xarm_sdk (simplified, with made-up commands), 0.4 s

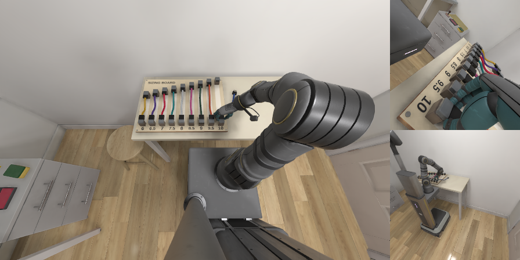R 313 25 850, 0 1 -100, 3 100 1, 20, tips 7 24 103, 16 57 105, 2 57 106. Base. Head 0 66. Camera 1 160 1415, 41 0 -91, 0 -100 0
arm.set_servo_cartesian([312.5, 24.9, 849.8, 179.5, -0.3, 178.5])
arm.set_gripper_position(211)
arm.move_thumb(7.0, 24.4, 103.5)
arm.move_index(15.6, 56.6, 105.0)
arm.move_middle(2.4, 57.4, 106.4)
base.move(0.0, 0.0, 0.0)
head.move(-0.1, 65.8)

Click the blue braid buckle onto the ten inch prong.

arm.set_servo_cartesian([316.5, 26.8, 849.6, 179.6, -0.6, 178.8])
arm.set_gripper_position(53)
arm.move_thumb(14.9, 48.8, 94.5)
arm.move_index(16.4, 38.7, 99.0)
arm.move_middle(3.4, 44.8, 102.0)
base.move(-0.1, 0.0, 0.0)
